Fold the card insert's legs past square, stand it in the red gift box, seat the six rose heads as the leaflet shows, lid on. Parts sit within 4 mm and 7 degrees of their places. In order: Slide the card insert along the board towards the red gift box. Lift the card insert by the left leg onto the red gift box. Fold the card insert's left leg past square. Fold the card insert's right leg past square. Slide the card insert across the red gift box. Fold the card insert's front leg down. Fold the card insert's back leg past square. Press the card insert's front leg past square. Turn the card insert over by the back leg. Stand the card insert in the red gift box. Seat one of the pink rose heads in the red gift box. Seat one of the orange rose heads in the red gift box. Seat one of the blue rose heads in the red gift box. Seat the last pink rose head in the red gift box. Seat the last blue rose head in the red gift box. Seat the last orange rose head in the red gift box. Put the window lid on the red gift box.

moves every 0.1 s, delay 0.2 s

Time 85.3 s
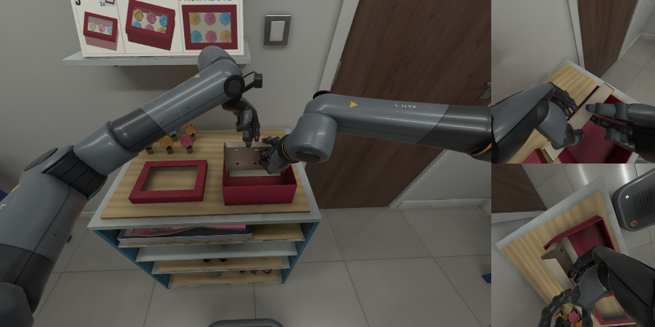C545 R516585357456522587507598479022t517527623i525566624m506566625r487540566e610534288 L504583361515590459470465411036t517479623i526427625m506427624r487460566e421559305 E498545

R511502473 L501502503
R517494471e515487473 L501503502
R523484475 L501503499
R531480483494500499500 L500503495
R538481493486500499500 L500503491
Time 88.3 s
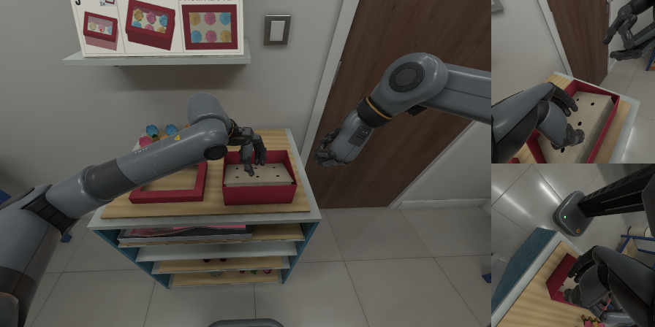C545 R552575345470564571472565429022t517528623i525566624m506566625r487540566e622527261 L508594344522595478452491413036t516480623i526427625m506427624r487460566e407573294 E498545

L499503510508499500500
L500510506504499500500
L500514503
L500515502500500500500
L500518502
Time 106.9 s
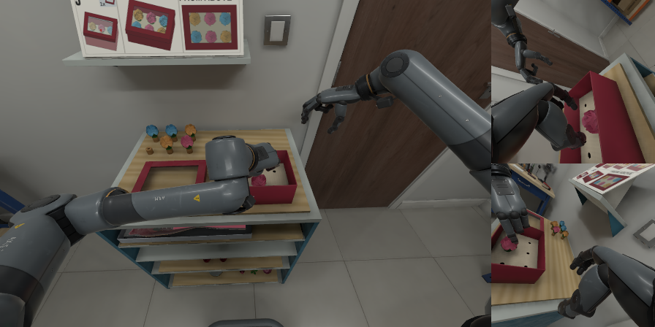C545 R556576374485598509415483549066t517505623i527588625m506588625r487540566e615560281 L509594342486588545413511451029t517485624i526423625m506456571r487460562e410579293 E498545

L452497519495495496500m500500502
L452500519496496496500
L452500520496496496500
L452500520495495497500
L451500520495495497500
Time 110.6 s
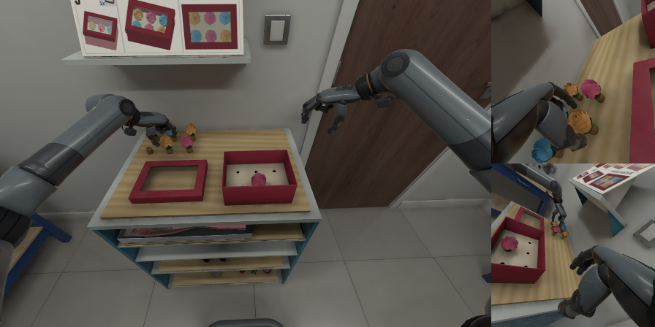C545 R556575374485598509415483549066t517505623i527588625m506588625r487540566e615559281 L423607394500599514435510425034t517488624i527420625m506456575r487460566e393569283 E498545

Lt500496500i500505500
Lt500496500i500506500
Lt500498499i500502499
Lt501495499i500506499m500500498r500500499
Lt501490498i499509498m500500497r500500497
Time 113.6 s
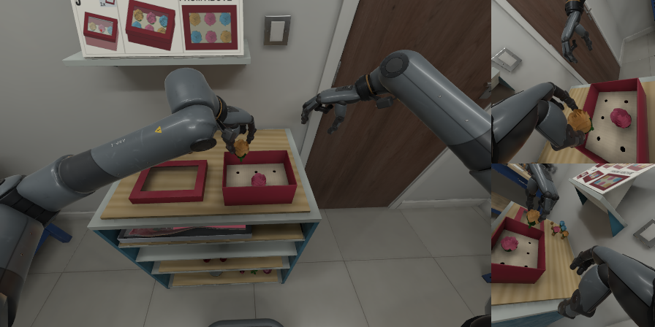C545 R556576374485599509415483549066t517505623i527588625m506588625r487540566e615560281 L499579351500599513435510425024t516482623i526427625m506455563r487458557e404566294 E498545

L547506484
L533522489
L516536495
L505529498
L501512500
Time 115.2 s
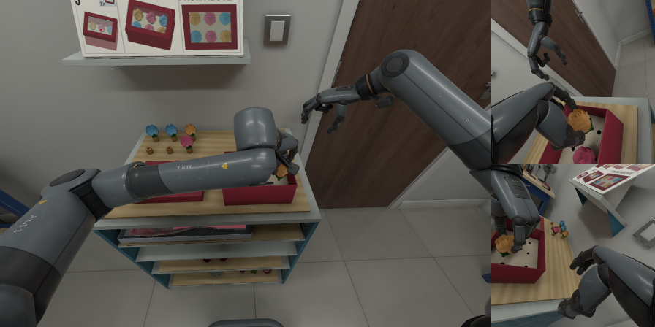C545 R556576374485598509415483549066t517505623i527588625m506588625r487540566e615560281 L525591343500599514435511425024t516482623i526427625m506455563r487458557e423571302 E498545

hold
L500506501
L500515502
L500519502
L500515501
L500512500
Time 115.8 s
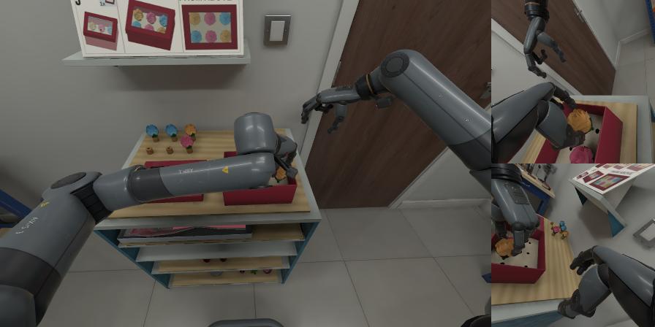C545 R556576374485598509415483549066t517505623i527588625m506588625r487540566e615559281 L525595343500599514435510425024t516482623i526427625m506455563r487458557e422572302 E498545

L500512500
L499512500e499501499
L499514500
L499512501
L500506500
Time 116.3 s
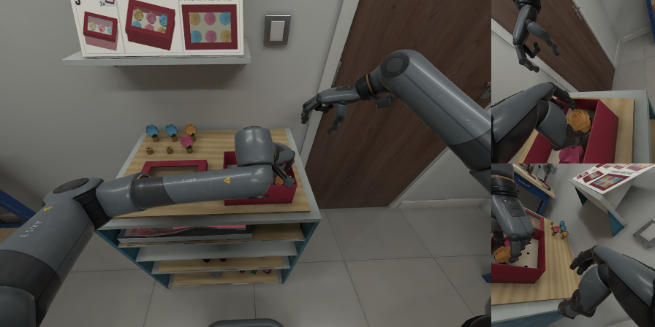C545 R556576374485598509415483549066t517505623i527588625m506588625r487540566e615559281 L525602343500599514435510425024t516482623i526427625m506455563r487458557e422575300 E498545

hold
hold
hold
Lt501494500i499505499
Lt500501500i500501500
Li500499500
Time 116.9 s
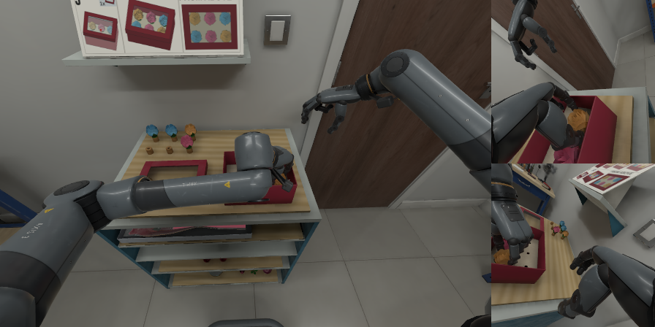C545 R556575374485598509415483549066t517505623i527588625m506588625r487540566e615559281 L525604343500599514435511425024t516482623i526427625m506455563r487458557e421576299 E498545

Lt500501500i500498500
Lt500501500i500497500
Lt500502500
hold
Lt501500500i500499500m500501505r500501504
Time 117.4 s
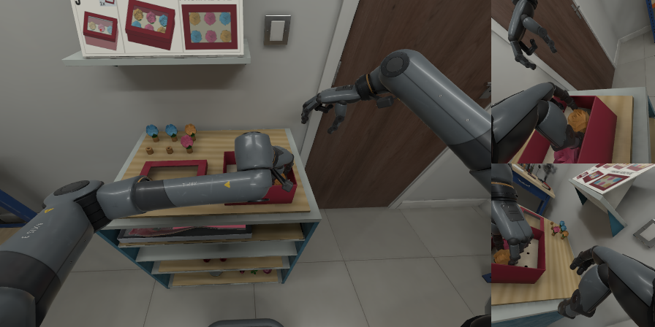C545 R556575374485598509415483549066t517505623i527588625m506588625r487540566e615559281 L525604343500599514435511425029t516485623i526424625m506455563r487458557e421576299 E498545

L499488500m500502507r500502506
L499466500m500501509r500502508
L489458503500500501500
L471469509502501503500m500499505r500500504
L456484515503501504500
L449494517503501504500
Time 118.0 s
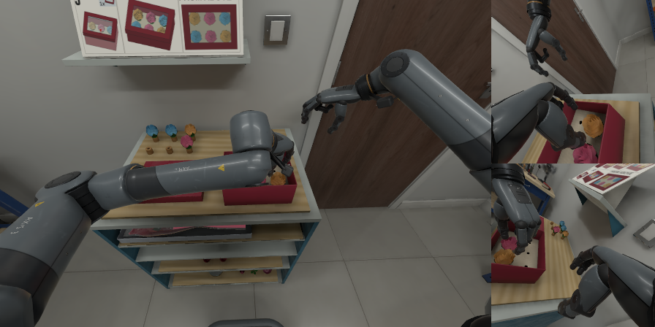C545 R556576374485598509415483549066t517505623i527588625m506588625r487540566e614559281 L521592344499599514435510425028t517485623i526423625m506457572r487460565e420571301 E498545

L449499518503502504500
L449501518504502504500e464490478
L450501517504502504500
L448500517503502504500
L448501517503502504500
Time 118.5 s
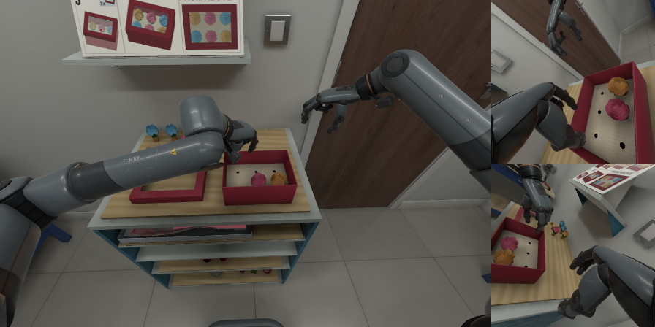C545 R556576374485598509415483549066t517505623i527588625m506588625r487540566e615560281 L495590354493597521432510428029t517485623i526423625m506456574r487460566e402567292 E498545

L448501518504502505500
L448501518504501505500
L448500518503501504500
L449500517503502504500
L448500518504502504500
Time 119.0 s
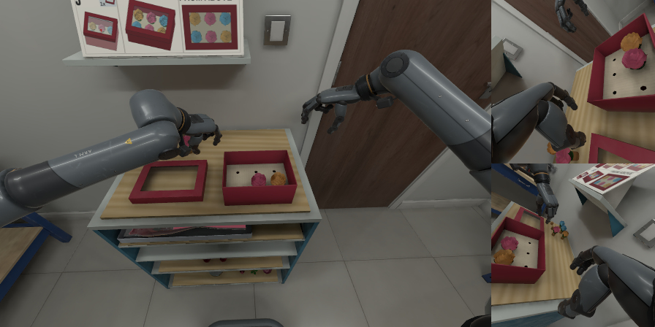C545 R556576374485598509415483549066t517505623i527588625m506588625r487540566e615560281 L467590364486595527428509431029t517485623i526423625m506456574r487460566e388561279 E498545

L449501518504502504500e487484481
L449501517504501504500e490485484
L448500517504501504500
L449500517503502504500
L449501517503502504500
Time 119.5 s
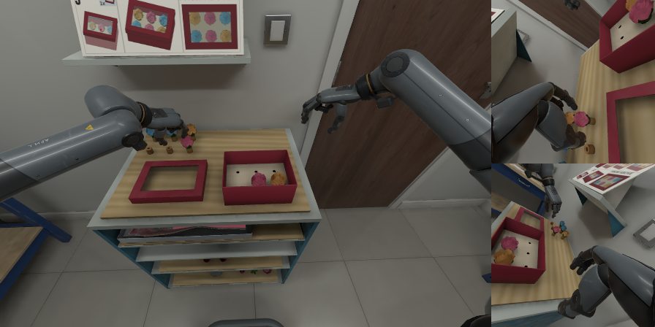C545 R556576374485598509415483549066t517505623i527588625m506588625r487540566e615560281 L439590373481592534425509434029t517485623i526423625m506456574r487460566e380554268 E498545

L448500518504502505500
L450502521504501505500
L454504525504501504500
L464508533503501503500
L478513543
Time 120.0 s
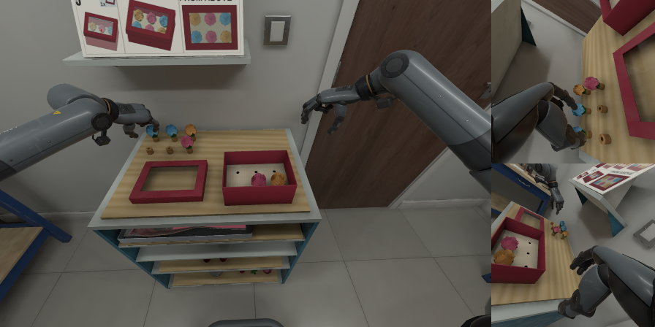C545 R556576374485598509415483549066t517505623i527588625m506588625r487540566e615560281 L412591384475588541422507438029t517485623i526423625m506456574r487460566e378551265 E498545

L491517549
L498518551
L501513539
L502507520
L501501506
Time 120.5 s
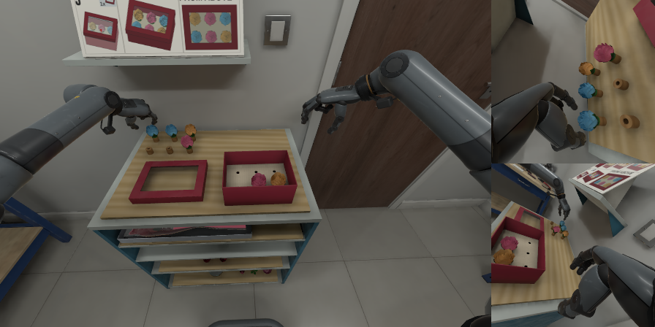C545 R556576374485598509415483549066t517505623i527588625m506588625r487540566e615560281 L403599407474587542421506439029t517485623i526423625m506456574r487460566e390558283 E498545

hold
hold
hold
hold
L499506503t500504500i501496500
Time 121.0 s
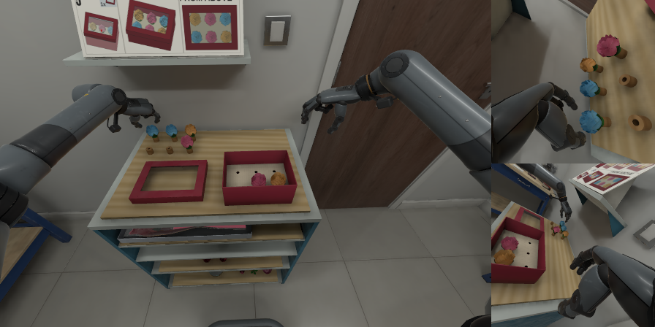C545 R556576374485598509415483549066t517505623i527588625m506588625r487540566e615560281 L403600410474587543421506439029t517485623i526423625m506456574r487460566e395559289 E498545

L498513506500499500500
L499517505
L500517502
L499510500
hold
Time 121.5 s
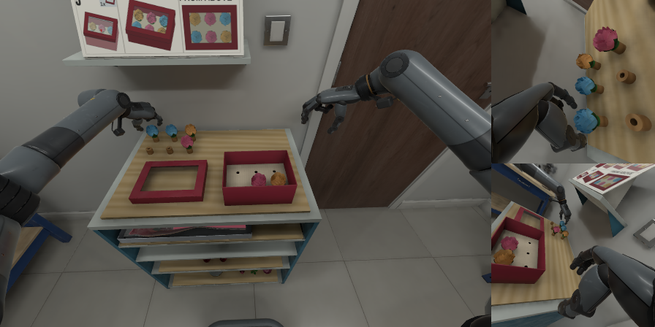C545 R556576374485598509415483549066t517505623i527588625m506588625r487540566e615560281 L403605412473587542422506438034t517488623i527420625m506456574r487460566e398561290 E498545

hold
L501500500
hold
hold
Lt500494500i500505500
hold
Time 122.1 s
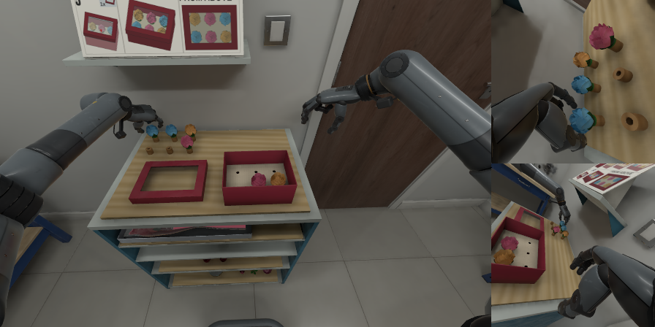C545 R556576374485598509415483549066t517505623i527588625m506588625r487540566e615560281 L403607412473586542422506438034t517488623i527419625m506456574r487460566e398562290 E498545

Lt500494500i500505500
Lt500496500i500505500
Lt500497500i500505500
Lt500499500i500503500
Lt501494499i500506499m500500498r500500498
Lt501490499i499509498m500500497r500500497
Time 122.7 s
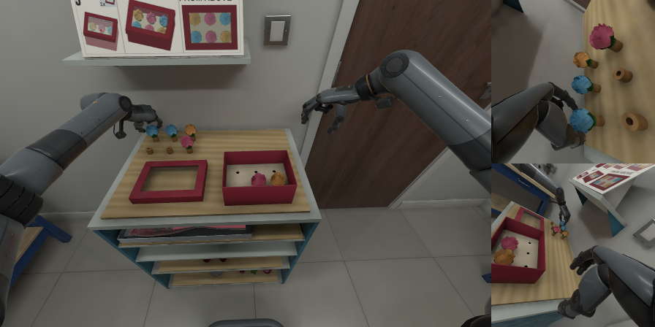C545 R556576374485598509415483549066t517505623i527588625m506588625r487540566e615560281 L403607412473586542422506438026t517483624i526425625m506456574r487460566e398562290 E498545

L500492500
L500478499t501488499i499511498m500500497r500500497e495487500
L500469489m500500497r500500497e484484489
L500472469m500500497e469489470
L501477454t502489498m500500497r500500497e463490458
L501476450e466485455
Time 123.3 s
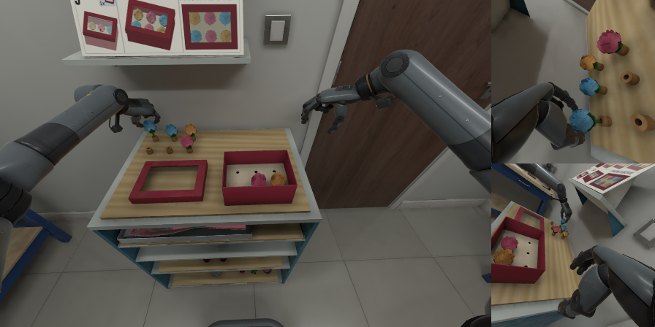C545 R556576374485598508415483549066t517505623i527588625m506588625r487540566e615559281 L403599411473586543422506438024t516482624i526426625m506456570r487460562e395558288 E498545

L507475452m500500497r500499497e473480458
L515477455499501500500e479477461
L527481461
L538488468m500500497r500499499
L546492473
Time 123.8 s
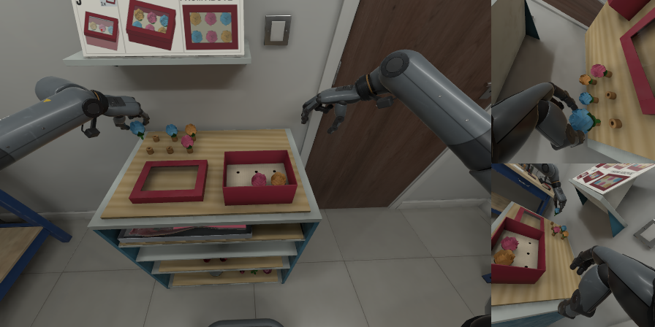C545 R556575374485598508415483549066t517505623i527588625m506588625r487540566e615559281 L406586386473586543422506438024t516481623i526426625m506456566r487459558e379549266 E498545

L549495476
L549495478
L549495477
L549494477
L549495477
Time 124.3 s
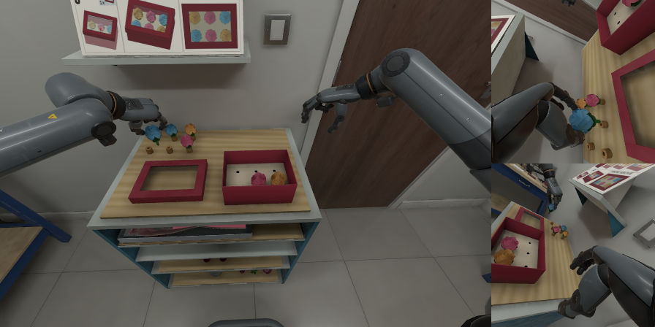C545 R556575374485598508415483549066t517505623i527588625m506588625r487540566e615559281 L429581372473586542422506438024t516481623i526426625m506456563r487458557e377545261 E498545

L549496477
L549497478
L549498478499501499500
L549499477
L548500477
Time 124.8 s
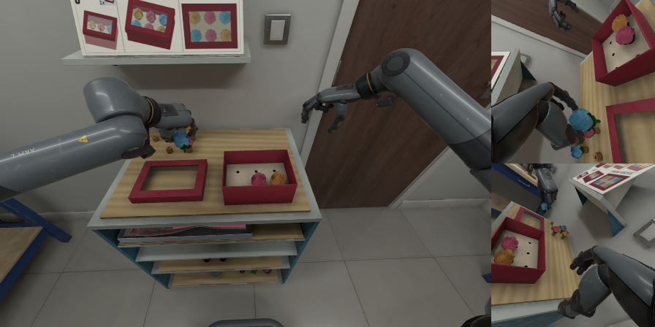C545 R556575374485598509415483549066t517505623i527588625m506588625r487540566e615559281 L455579359473586543422506438024t516481623i526426625m506456563r487458557e380550269 E498545

L549500477
L550500477
L550502477e533507534
L540512481
L525530488
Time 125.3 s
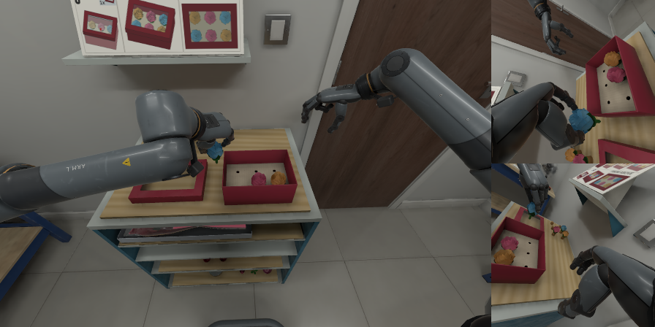C545 R556575374485599509415483549066t517505623i527588625m506588625r487540566e615559281 L479578348474587543422507438024t516481623i526426625m506456563r487458557e391558285 E498545

L511534494
L503519498
L500506500
hold
L500500500
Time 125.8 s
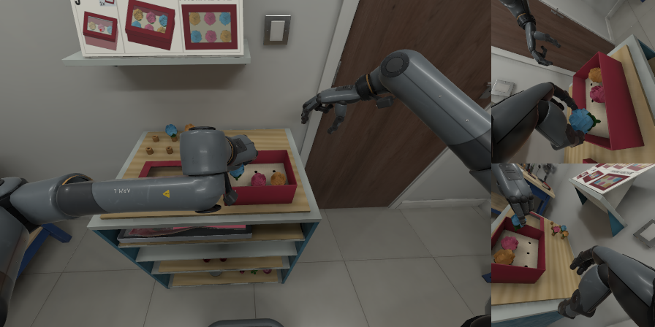C545 R556576374485598509415483549066t517505623i527588625m506588625r487540566e615559281 L494589341474587542422506438024t516481623i526426625m506456563r487458557e400565291 E498545

hold
hold
L501511499t503489499m500499500r500499499
L502521498
L501521498
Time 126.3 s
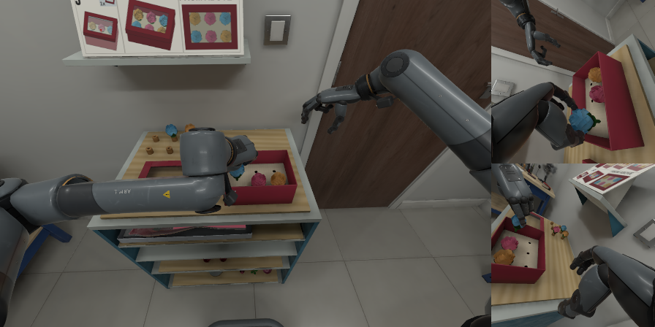C545 R556576374485598509415483549066t517505623i527588625m506588625r487540566e615560281 L494590341474587543421507439024t516481623i526426625m506456563r487458557e400565291 E498545

L500514500
L500511500
L500511500
L500513500
L500514500e500503498
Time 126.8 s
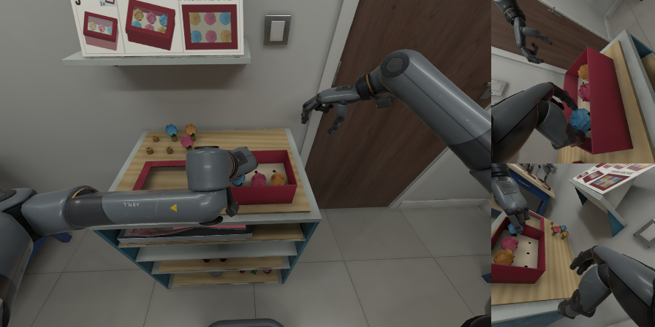C545 R556576374485598509415483549066t517505623i527588625m506588625r487540566e615560281 L494599341474587543421507439025t517482624i526426625m506455563r486457556e400570289 E498545

L500509500
hold
hold
Lt501492499i499508499
Lt501497500i500503500
L499501500500499500500t500501500i500499500
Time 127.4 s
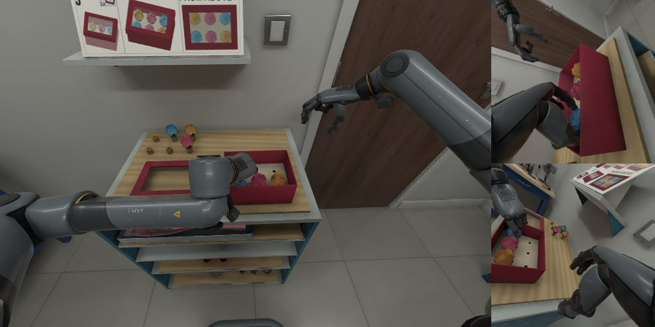C545 R556576374485598509415483549066t517505623i527588625m506588625r487540566e615560281 L494604341474587543421507439025t517482624i526426625m506455563r486457556e399571288 E498545

Lt500502500i500499500
L500501500t500502500i500498500
Lt500503500
Lt501503500i500499500
hold
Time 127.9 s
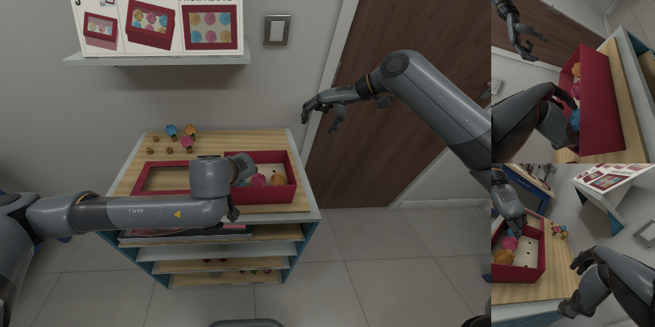C545 R556576374485598509415483549066t517505623i527588625m506588625r487540566e615560281 L494604341474587542422507438027t516483624i526424625m506455563r486457556e399571288 E498545

L500496500
L499478500t501502500
L495461502500500500500m500500501r500500501
L482465511500499500500t500499500m500501505r500501505
L468480522500498499500m500502507
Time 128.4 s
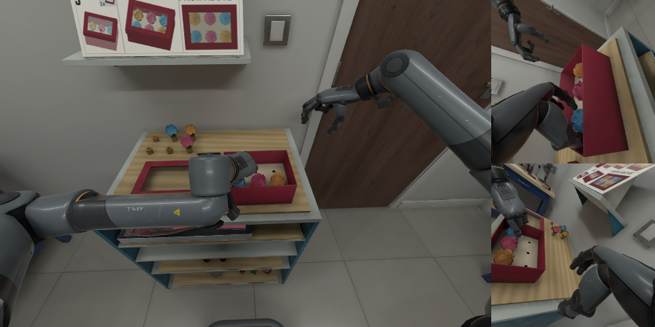C545 R556576374485598509415483549066t517505623i527588625m506588625r487540566e615560281 L494600341474587542422507438030t517486624i526423625m506455563r486457556e400570289 E498545

L459492528499497498500m500502507r500501505
L457498530499496497500m500500506r500501505
L457500530500496497500m500499505r500501505e479487478
L457500530500497498500r500501504
L457500530500497498500
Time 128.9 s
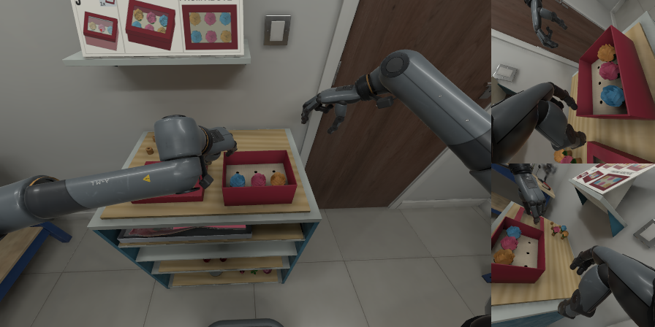C545 R556576374485598509415483549066t517505623i527588625m506588625r487540566e615560281 L480590351474588540424507435028t517485624i526423625m506457570r487458562e390562282 E498545

L457501530500496498500
L456501530500496498500
L458501530500497498500
L465508533500497498500
L474514537
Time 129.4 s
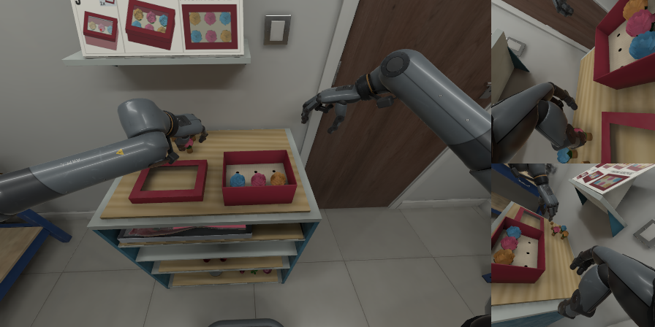C545 R556575374485598509415483549066t517505623i527588625m506588625r487540566e615559281 L455591368475589538430510430029t517485624i526423625m506456575r487460566e383556273 E498545

L486519541500499499500
L495519541
L500512527
L501505511
hold
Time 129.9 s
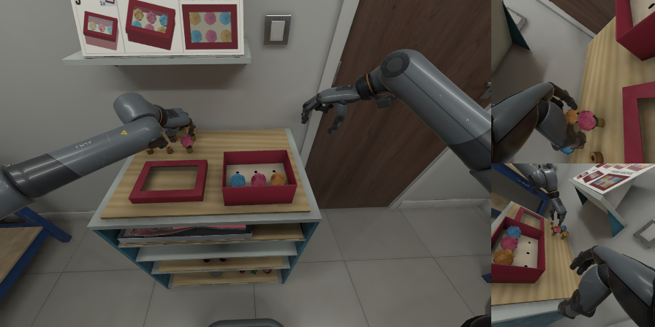C545 R556575374485598509415483549066t517505623i527588625m506588625r487540566e615559281 L443598388476590536432511428029t517485624i526423625m506456575r487460566e388560279 E498545

hold
hold
hold
L501507505t499502500i500498500
L501513508t499504500i500496500
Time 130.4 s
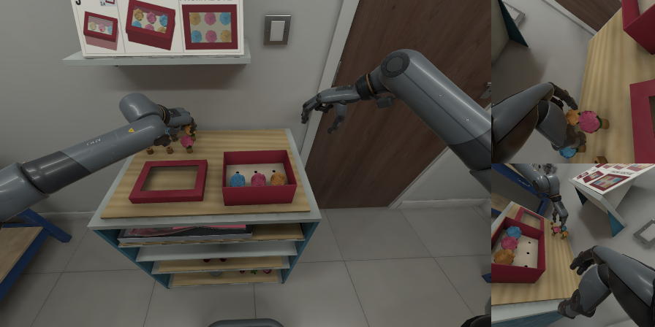C545 R556575374485598509415483549066t517505623i527588625m506588625r487540566e615559281 L443599391476590537432512428029t517485624i526423625m506456575r487460566e389561281 E498545

L501517507500499500500t500504500
L500516503t500502500
L500511500
hold
hold
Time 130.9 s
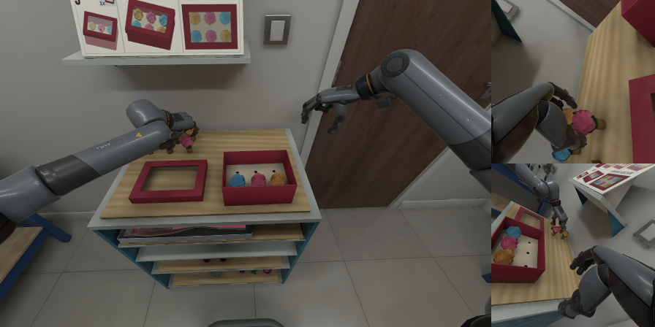C545 R556575374485598509415483549066t517505623i527588625m506588625r487540566e615559281 L443606394476590536433511427034t517488624i527419625m506456575r487460566e391564283 E498545

hold
Lt500497500i500503500
Lt500495500i499505500
hold
Lt500496500i499505500
Lt500496500i499506500
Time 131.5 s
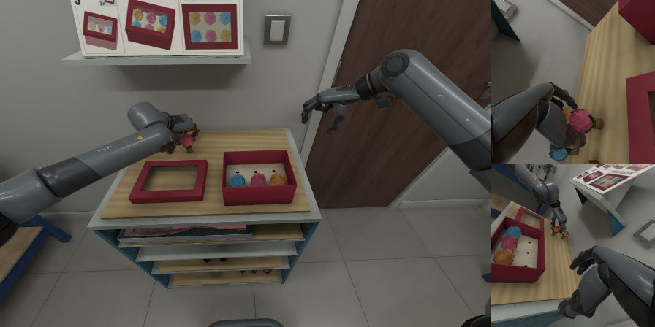C545 R556575374485598509415483549066t517505623i527588625m506588625r487540566e615559281 L443607394476590537432512427030t517485624i526422625m506456575r487460566e391565283 E498545

Lt500496500i499506500
Lt500500499i500502499
Lt501495499i500505499m500500499r500500499
Lt501491499i499509498m500500497r500500497
Lt501489499i499510498
